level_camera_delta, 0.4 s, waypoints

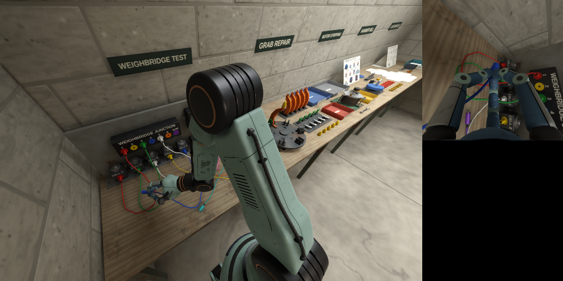R -253 563 281, -91 42 1, -20 -45 87, 3, tips 0 -10 147, 6 3 145, -9 7 147. Base. Camera 1567, 0 69 72, 100 0 0

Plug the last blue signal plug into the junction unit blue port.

R517464564500534501497t500505498i496498499m505495496
